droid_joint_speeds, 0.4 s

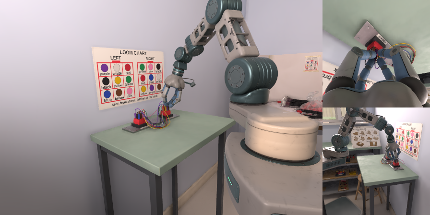R joints 80 -23 23 102 -21 41 -102, 410 -475 938, 33 -1 -94, 46 88 15, 10, tips 0 -13 155, 19 0 158, 0 16 156, -18 0 157. Torso joints 578. Base. Camera 239 434 1120, 22 -95 -22, -98 -22 -4

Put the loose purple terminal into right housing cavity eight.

[0.00, 0.00, 0.00, 0.01, 0.00, 0.00, 0.00, 0.80, 0.000, 0.000, -0.001, 0.000, 0.000, 0.000, 0.000, 0.002, -0.001, -0.006, 0.000, 0.000, 0.000, 0.000, 0.000, 0.000]
